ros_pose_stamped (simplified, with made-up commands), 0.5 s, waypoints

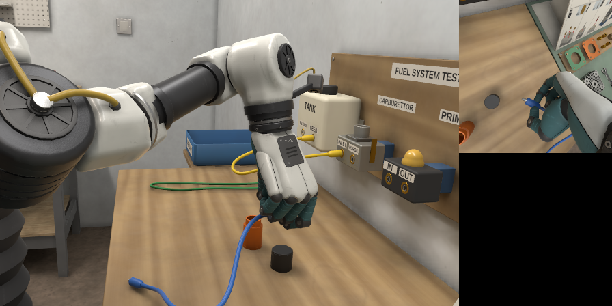R 365 -432 123, 11 41 -90, -11 -90 -43, 1, tips 18 35 106, 19 57 107, 7 45 63, -10 43 56, -22 42 51. Base. Camera -110 -761 368, 72 64 -25, 67 -74 3
pose: {position: {x: 0.3651, y: -0.4315, z: 0.1229}, orientation: {x: -0.973, y: 0.066, z: -0.042, w: 0.216}}
gripper: {position: 0.0005}
thumb: {thumb_x: 0.0182, thumb_y: 0.0353, thumb_z: 0.1058}
index: {index_x: 0.0189, index_y: 0.0565, index_z: 0.1072}
middle: {middle_x: 0.0066, middle_y: 0.0451, middle_z: 0.0626}
ring: {ring_x: -0.0100, ring_y: 0.0434, ring_z: 0.0557}
little: {little_x: -0.0219, little_y: 0.0419, little_z: 0.0505}
base: {forward: 0.0000, left: 0.0000, turn_left: 0.000}

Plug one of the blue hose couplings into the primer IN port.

pose: {position: {x: 0.4414, y: -0.4737, z: 0.1454}, orientation: {x: -0.890, y: 0.290, z: -0.168, w: 0.309}}
gripper: {position: 0.0000}
thumb: {thumb_x: 0.0213, thumb_y: 0.0503, thumb_z: 0.0984}
index: {index_x: 0.0218, index_y: 0.0422, index_z: 0.0985}
middle: {middle_x: 0.0066, middle_y: 0.0443, middle_z: 0.0631}
ring: {ring_x: -0.0101, ring_y: 0.0437, ring_z: 0.0555}
little: {little_x: -0.0215, little_y: 0.0419, little_z: 0.0505}
base: {forward: -0.0001, left: 0.0000, turn_left: 0.000}
